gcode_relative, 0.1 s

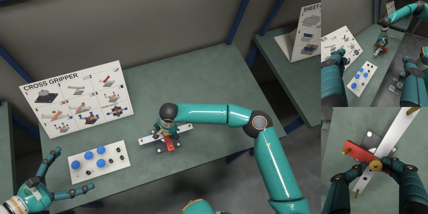R 503 -2 96, 0 1 -100, 84 55 1, 34, tips 0 -26 145, 12 25 147, -12 25 147. L 388 339 403, 45 -75 -48, -86 -51 -2, 126, tips 0 75 145, 12 -74 147, -12 -74 147. Base. Camera 198 133 1108, 39 -13 -91, -30 -95 1

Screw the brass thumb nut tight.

T1 G91 G1 X0.0 Y0.0 Z0.0 A0.0 B0.0 C0.0 S32.1
T1 M100 (thumb) 0.0 2.3 0.3
T1 M100 (index) 0.0 -2.9 0.0
T1 M100 (middle) 0.0 -1.9 0.0
